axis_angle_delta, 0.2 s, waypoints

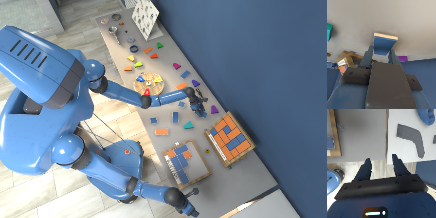R 635 -388 1008, 47 -15 -87, 57 -70 43, 59. L 738 293 844, 49 -23 -84, 44 90 1, 46. Base. Camera 514 -481 2178, -4 51 -86, 100 5 -2

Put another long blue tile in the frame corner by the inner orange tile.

right position: 0.0 0.0 0.0
left position: -0.1 -0.7 2.6; rotation: 0.00 -0.10 -0.99 0.7; gripper: 3.6
base: 0.0 0.0 0.0
